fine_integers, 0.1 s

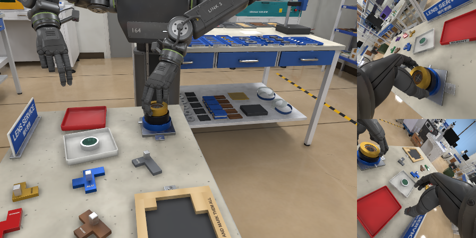R 552 -182 147, 0 0 -100, 87 50 0, 58, tips 13 4 105, 20 74 106, 5 75 105, -8 34 55, -18 33 50. L 530 48 67, -1 2 -100, -86 50 2, 64, tips 13 -1 105, 20 -77 106, 5 -78 106, -9 -34 55, -18 -33 49. Base. Camera 1191 106 381, -88 0 -47, -1 100 3
55219,-18150,14738,-15743,-27184,-87,5798,1275,388,10469,1990,7411,10560,537,7480,10529,-829,3362,5525,-1823,3294,5045,53038,4819,6683,15672,-27222,-343,6446,1280,-56,10463,2025,-7736,10551,497,-7787,10551,-858,-3412,5514,-1803,-3338,4916,0,0,0

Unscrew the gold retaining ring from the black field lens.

55218,-18142,14701,-15742,-27183,-73,5823,1287,361,10467,1987,7431,10559,535,7499,10531,-831,3364,5507,-1809,3295,5057,53320,4953,6726,9152,-30070,-75,6399,1275,-17,10464,2029,-7753,10549,498,-7769,10551,-866,-3365,5454,-1843,-3343,4881,-7,2,1
